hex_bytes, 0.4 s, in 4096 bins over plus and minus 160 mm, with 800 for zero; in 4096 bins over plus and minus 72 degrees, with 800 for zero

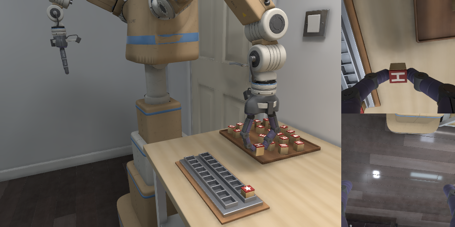R -487 144 1110, 0 100 0, 42 0 -91, 126, tips 0 -74 146, 0 74 147. L 226 308 591, 0 100 0, 97 0 24, 19, tips 0 18 146, 0 -18 146. Base. Camera 395, -2 33 94, 100 5 0

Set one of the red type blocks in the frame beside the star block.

8008008008008008000008008008008008008004E245E8697FD7FB784F6B8008008008007F580C800800800
